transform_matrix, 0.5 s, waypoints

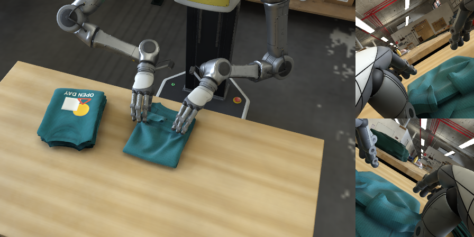R 584 -64 848, 55 17 -82, 82 7 56, 93, tips 10 -3 134, 25 106 136, 7 107 135, -12 107 132. L 586 71 849, 55 -20 -81, -81 12 -58, 93, tips 10 4 133, 25 -106 137, 6 -106 135, -12 -107 131. Base. Camera 1319 298 1908, -57 -19 -80, -31 95 0
right matrix: -0.154 0.822 0.548 0.584 0.983 0.072 0.169 -0.064 0.100 0.565 -0.819 0.848; gripper: 0.093; thumb: 0.010 -0.003 0.134; index: 0.025 0.106 0.136; middle: 0.007 0.107 0.135; ring: -0.012 0.107 0.132
left matrix: -0.213 -0.807 0.550 0.586 -0.972 0.117 -0.205 0.071 0.101 -0.578 -0.809 0.849; gripper: 0.093; thumb: 0.010 0.004 0.133; index: 0.025 -0.106 0.137; middle: 0.006 -0.106 0.135; ring: -0.012 -0.107 0.131
base: 0.000 0.000 0.000

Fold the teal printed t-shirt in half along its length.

right matrix: -0.162 0.878 0.451 0.584 0.982 0.096 0.165 -0.064 0.101 0.469 -0.877 0.851; gripper: 0.103; thumb: 0.008 -0.013 0.131; ring: -0.012 0.108 0.132
left matrix: -0.214 -0.870 0.444 0.587 -0.971 0.142 -0.190 0.071 0.102 -0.472 -0.876 0.851; gripper: 0.102; thumb: 0.009 0.013 0.131; index: 0.025 -0.110 0.135; middle: 0.006 -0.106 0.136
base: 0.001 0.000 0.000
